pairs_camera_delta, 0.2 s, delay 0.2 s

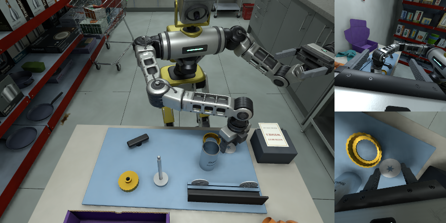R 248 138 757, 2 70 71, 85 -38 36, 57. L 392 -148 598, -96 25 -12, -26 -67 70, 110. Base. Camera 660, -2 -70 -71

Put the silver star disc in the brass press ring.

R: position x=-3 y=-21 z=-20 rotation rx=+0.0 ry=-2.2 rz=-2.1 grip=-3 | L: position x=+0 y=+0 z=+0 | base forward=+0 left=+0 turn_left=+0.0
